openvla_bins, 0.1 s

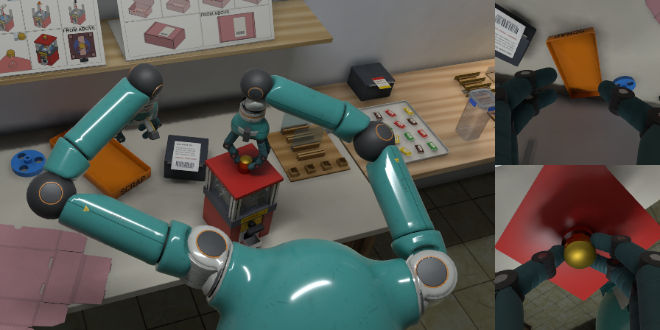R -6 -12 1513, -11 70 70, 97 24 -9, 21, tips 0 -19 145, 12 20 147, -12 18 147. L -274 -74 1480, -27 43 86, -84 33 -42, 40, tips 0 29 145, 12 -28 146, -12 -28 146. Base. Camera 1318, 12 -70 -70

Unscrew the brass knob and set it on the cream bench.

128 127 127 128 128 128 11 128 128 128 128 128 128 128 128 128 128 128 128 128 128 128 82 128 128 128 128 128 128 128 128 128 128 128 128
